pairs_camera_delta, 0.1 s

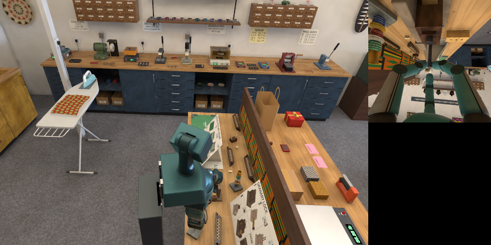R 216 354 1600, 11 2 99, -83 -55 10, 20, tips 0 -15 152, 12 7 152, -22 13 152. Base. Camera 1411, 3 -81 -59

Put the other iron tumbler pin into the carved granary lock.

position x=+0 y=+4 z=+3 grip=-14 thumb thumb_x=+0 thumb_y=+7 thumb_z=-3 index index_x=-10 index_y=-5 index_z=-6 middle middle_x=+0 middle_y=+0 middle_z=+0 | base forward=+0 left=+0 turn_left=+0.0
